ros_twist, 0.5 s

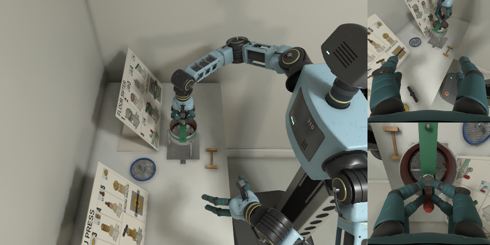R 468 -274 181, 0 0 -100, 99 -12 0, 6, tips 16 -11 128, 19 11 129, -19 12 129, -19 -13 129. L 384 151 331, 33 -72 -61, -92 -39 -3, 112, tips 19 66 131, 19 -66 131, -19 -66 131, -19 66 131. Base. Camera 551 532 1203, -6 -61 -79, -99 11 -1

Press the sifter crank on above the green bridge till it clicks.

right_twist: {linear: {x: 0.000, y: -0.002, z: 0.027}, angular: {x: 0.00, y: 0.00, z: 0.00}}
right_gripper: {position: 0.000}
right_thumb: {thumb_x: 0.000, thumb_y: 0.000, thumb_z: 0.000}
right_index: {index_x: 0.000, index_y: 0.000, index_z: 0.000}
right_middle: {middle_x: 0.000, middle_y: 0.000, middle_z: 0.000}
right_ring: {ring_x: 0.000, ring_y: 0.000, ring_z: 0.000}
left_twist: {linear: {x: 0.001, y: -0.002, z: 0.000}, angular: {x: 0.00, y: 0.00, z: 0.00}}
left_gripper: {position: 0.112}
left_thumb: {thumb_x: 0.000, thumb_y: 0.000, thumb_z: 0.000}
left_index: {index_x: 0.000, index_y: 0.000, index_z: 0.000}
left_middle: {middle_x: 0.000, middle_y: 0.000, middle_z: 0.000}
left_ring: {ring_x: 0.000, ring_y: 0.000, ring_z: 0.000}
cmd_vel: {linear: {x: 0.000, y: 0.000}, angular: {z: 0.000}}
